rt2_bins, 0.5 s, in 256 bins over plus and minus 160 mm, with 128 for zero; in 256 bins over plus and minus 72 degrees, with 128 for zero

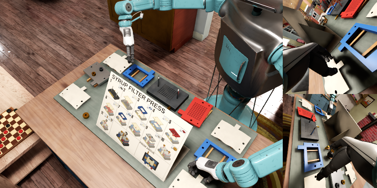R 618 -229 166, 0 0 -100, 30 95 0, 96, tips 15 -12 123, 21 106 124, 4 106 125. L 580 438 68, 17 6 -98, -45 89 -2, 35, tips 15 -22 124, 21 -72 125, 4 -72 125. Base. Camera 885 659 1012, -20 -58 -79, -93 37 -3

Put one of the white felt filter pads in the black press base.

0 128 128 128 128 128 128 0 128 128 128 128 128 128 128 128 128 119 126 116 128 128 128 163 128 128 128 128 128 128 128 128 128 128 128 128
